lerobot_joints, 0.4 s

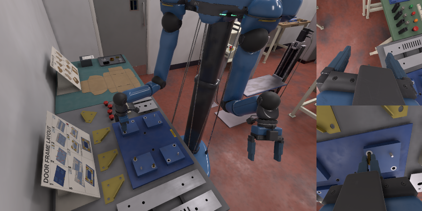R joints 5 9 94 0 -103 25, 491 -255 81, 0 0 -100, -50 -86 0, 10. L joints 37 -3 141 1 -103 -1, 393 445 288, 48 34 -81, 57 -82 0, 94. Torso joints 804. Base. Camera 956 311 861, -63 -43 -64, -58 81 3
{"right_j1.pos": 5.4, "right_j2.pos": 9.2, "right_j3.pos": 94.4, "right_j4.pos": -0.1, "right_j5.pos": -103.5, "right_j6.pos": 24.8, "right_grip.pos": 11, "left_j1.pos": 36.9, "left_j2.pos": -2.6, "left_j3.pos": 141.4, "left_j4.pos": 1.2, "left_j5.pos": -102.8, "left_j6.pos": -1.5, "left_grip.pos": 100, "t1.pos": 803.6, "forward.pos": 0.0, "left.pos": 0.0, "turn_left.pos": 0.0}

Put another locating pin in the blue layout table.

{"right_j1.pos": 5.4, "right_j2.pos": 9.0, "right_j3.pos": 94.3, "right_j4.pos": -0.1, "right_j5.pos": -103.1, "right_j6.pos": 24.8, "right_grip.pos": 0, "left_j1.pos": 37.0, "left_j2.pos": -2.6, "left_j3.pos": 141.4, "left_j4.pos": 1.2, "left_j5.pos": -102.8, "left_j6.pos": -1.5, "left_grip.pos": 100, "t1.pos": 803.6, "forward.pos": 0.1, "left.pos": 0.1, "turn_left.pos": 0.0}
